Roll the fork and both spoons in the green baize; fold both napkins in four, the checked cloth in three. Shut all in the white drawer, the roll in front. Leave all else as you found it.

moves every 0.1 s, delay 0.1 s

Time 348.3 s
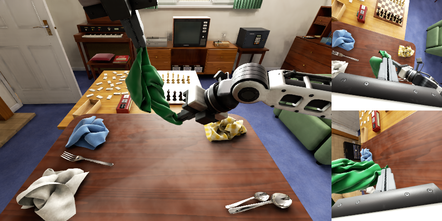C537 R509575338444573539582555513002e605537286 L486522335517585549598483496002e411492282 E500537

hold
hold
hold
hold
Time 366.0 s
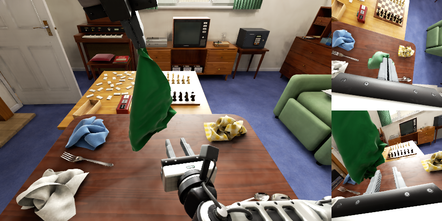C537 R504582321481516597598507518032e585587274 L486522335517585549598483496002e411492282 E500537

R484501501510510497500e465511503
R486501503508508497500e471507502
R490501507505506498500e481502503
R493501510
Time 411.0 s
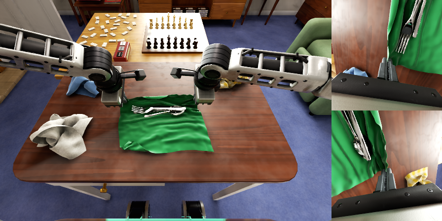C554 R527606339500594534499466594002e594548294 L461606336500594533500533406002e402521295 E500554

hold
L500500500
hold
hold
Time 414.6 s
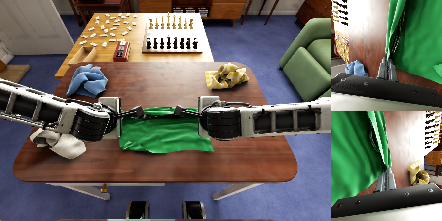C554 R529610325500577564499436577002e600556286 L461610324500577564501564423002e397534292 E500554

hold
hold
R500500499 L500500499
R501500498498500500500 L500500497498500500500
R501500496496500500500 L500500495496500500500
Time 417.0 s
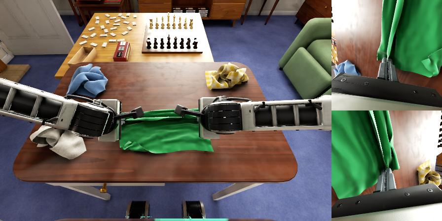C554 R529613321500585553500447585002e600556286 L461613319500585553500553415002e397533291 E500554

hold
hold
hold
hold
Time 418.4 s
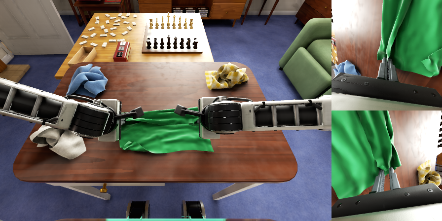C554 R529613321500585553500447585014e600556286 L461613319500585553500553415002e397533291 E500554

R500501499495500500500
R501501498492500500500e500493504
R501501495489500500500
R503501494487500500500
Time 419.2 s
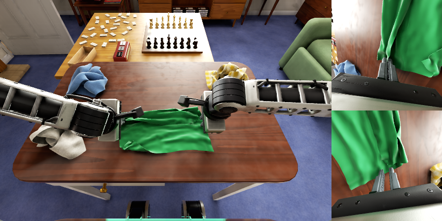C554 R532613317500597525499475597014e602551287 L461612319500585553500553415002e397533291 E500554

R509493485490500500500
R505490480490500500500
R500488477490500500500
R498487477491500499500
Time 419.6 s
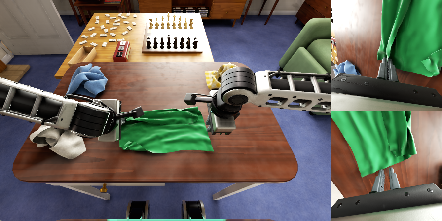C554 R535609310500599512499488599014e605549286 L461612319500585553500553415002e396533291 E500554

R498488478492500499500
R498491484493500500500
R498494490
R499498495498500500500
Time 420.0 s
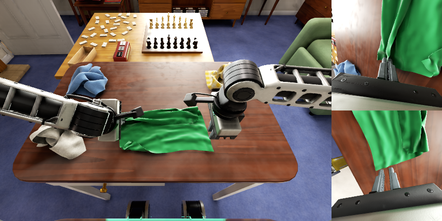C554 R534605302500600501499499600014e605547286 L461612319500585553500553415002e396533291 E500554

hold
R500500500
hold
hold
L500500500500500500512
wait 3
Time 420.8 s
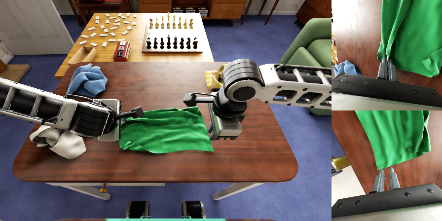C554 R534604301500600500499500600014e604547286 L461612319500585553500553415002e396533291 E500554

hold
hold
hold
hold
L500500499498500500500
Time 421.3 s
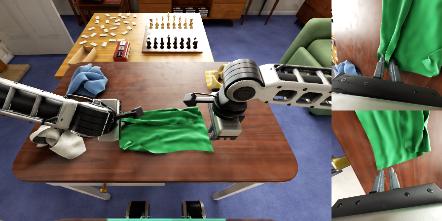C554 R534604301500600500499500600014e604547286 L461612319500585553500553415014e396533291 E500554

R500500499 L500501498495500500500
L499501497490500500500e501490501
R500500498 L498502496486500500500
R500501497 L495501494485500500500
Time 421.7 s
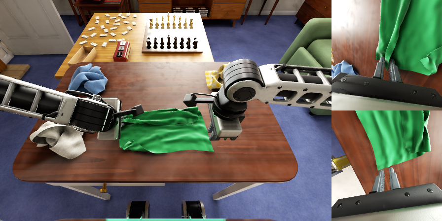C554 R534604301500600500499500600014e604547286 L461613318500590544500544410014e397530292 E500554

R500501496 L492499492485500500500
R500501496 L490496491486500500500
R500501495 L490495489488500499500
R499502495 L494493485490500499500
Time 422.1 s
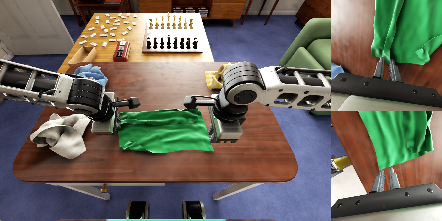C554 R534605299500600500499500600014e605548286 L458612315500597525500525403014e394526290 E500554

R499502495 L501491480490500500500
R499503495 L510489477491500501500e505491505
R499503495 L515488475492500501500e511491509
R499503495 L516488475492500500500
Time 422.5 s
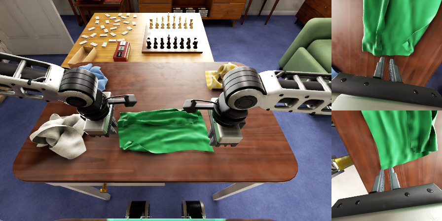C554 R533606297500600500499500600014e605549286 L459608306500600510500510400014e395522290 E500554

R499503496 L515489477493500500500
R500502497 L511492483495500500500
R500501498 L507495490496500500500
L504498495
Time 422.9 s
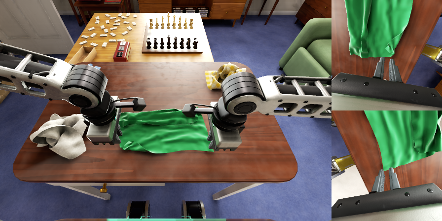C554 R533607295500600500499500600014e604549285 L464604298500600501500501400014e397521292 E500554

hold
hold
hold
R500502500500500500511 L500502501500500500526
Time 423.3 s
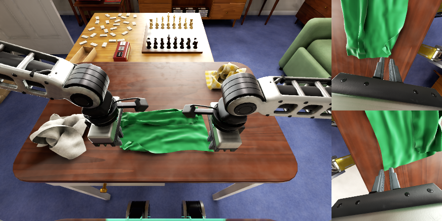C554 R533607295500600500499500600014e604549285 L465604297500600499500499400014e398521292 E500554

R501504500 L501505501
R501506499 L502509501
R501508499 L503511501
R501509499 L503512500
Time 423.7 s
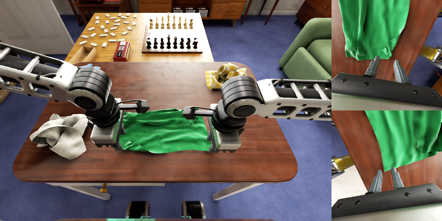C554 R533609295500600500499500600025e605550285 L466607297500600499500499400040e400523294 E500554

R501509499 L502511500
R500508500 L501510501
R500508500 L501510501
R500508500 L500510500
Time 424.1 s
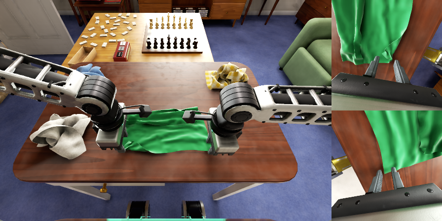C554 R533613295500600500499500600025e605552284 L466611297500600499500499400040e401526295 E500554

R500507500 L500509500
R500505500 L500507500
R500504500 L500504500
L500502500
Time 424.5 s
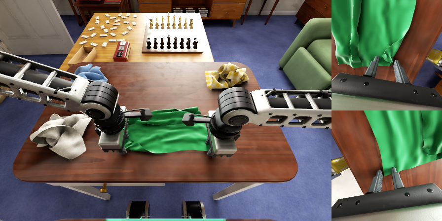C554 R534615295500600500499500600025e605553284 L466615297500600499500499400040e401528295 E500554

hold
hold
hold
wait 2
R500501500500500500497 L500500499500500500497
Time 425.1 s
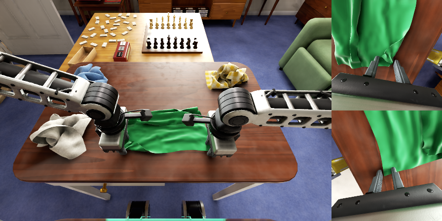C554 R534615295500600500499500600025e605553284 L466615297500600499500499400040e402528295 E500554

L500500498
R500501499499500500497 L500500497500500500497
Re500497502 L500500496
R500501499500500500497 L500500496500500500497e502497501
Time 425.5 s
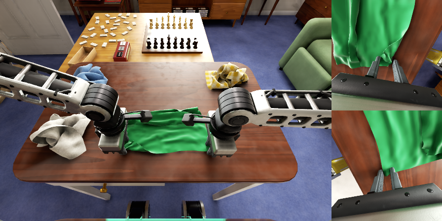C554 R533615295500600500499500600019e605553284 L467615296500600500500500400034e401528295 E500554

L500500497
R500501499500500500497 L500500497500500500497
L500500497
R500501499499500500497 L500500497500500500497
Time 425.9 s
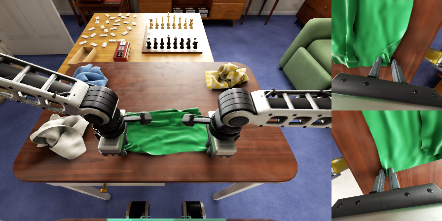C554 R533615294500600501499499600013e604552284 L467615295500600500500500400028e402528295 E500554

L500500498
R500501500500500500497 L500500499500500500497
hold
R501501500500500500497 L500500500500500500497
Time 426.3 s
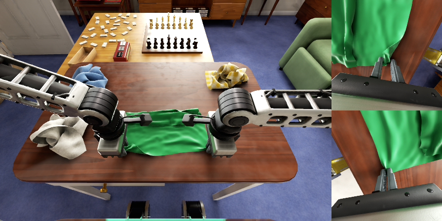C554 R533615294500600500499500600005e604552284 L467615294500600500500500400022e402528295 E500554

hold
R500501500 L500500500500500500497
hold
L500500500500500500497
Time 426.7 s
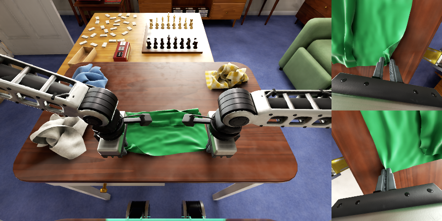C554 R533615294500600500499500600002e605552284 L467615294500600500500500400016e402528295 E500554

R500501500499500500507
L500500500500500500497
R500501500500500500500
L500500500500500500497
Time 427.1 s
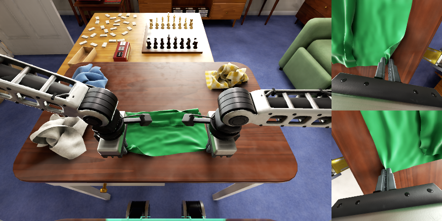C554 R533615294500600500499500600002e604552284 L467615294500600500500500400010e402528295 E500554

hold
L500500500500500500497
hold
hold
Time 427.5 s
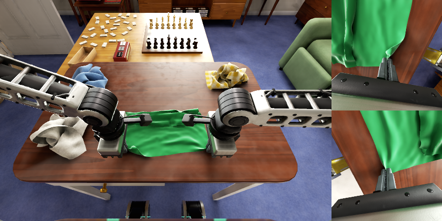C554 R533615294500600500499500600002e604552284 L467615294500600500500500400002e402528295 E500554

hold
hold
L500500500500500500507
hold
L500499501
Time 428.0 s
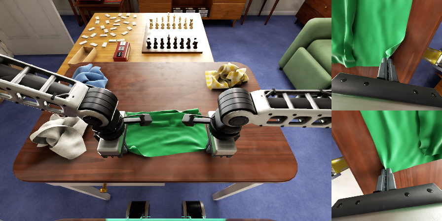C554 R533615294500600500499500600002e604552284 L467615294500600500500500400002e402528295 E500554

R500498501 L500497502
R500493503 L500493503
R499487505 L499488504
R499483506 L499485505
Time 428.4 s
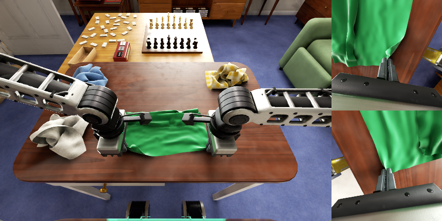C554 R533613295500600500499500600002e604551285 L466613295500600500500500400002e401526295 E500554

R498481508 L499483508
R498480511 L499481511
R498480515 L498481514
R498481518 L498481517
